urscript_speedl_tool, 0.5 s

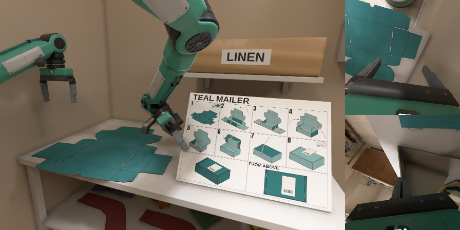R 47 278 628, 55 62 -56, 28 50 82, 3. L -444 157 804, 0 100 0, -98 0 18, 110. Base. Camera 377, 0 26 97, 100 -2 0

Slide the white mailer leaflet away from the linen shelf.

speedl(in_tool([-0.092, -0.085, 0.162, -0.22, -0.17, -0.19]), a=5) # right
rq_move(255) # right
speedl(in_tool([0.001, -0.002, -0.001, 0.00, 0.00, 0.00]), a=5) # left
rq_move(0) # left
set_base([0.000, 0.000, 0.000])
